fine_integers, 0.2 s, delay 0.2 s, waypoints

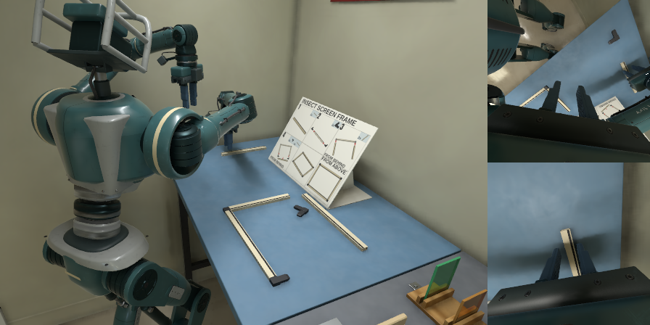R 592 -53 897, 0 -1 -100, 65 76 -1, 31. L 297 -74 1158, -1 -1 -100, 100 -1 -1, 31. Base. Camera -534 -685 1436, 81 40 -44, 45 -89 1
59160,-5342,89745,10951,29426,-136,3145,29700,-7448,115834,22297,22065,-244,3131,0,0,0

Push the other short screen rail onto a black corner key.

59152,-5301,86235,10983,29413,-128,3145,29753,-7384,115798,22168,22181,-227,3131,27,-22,10
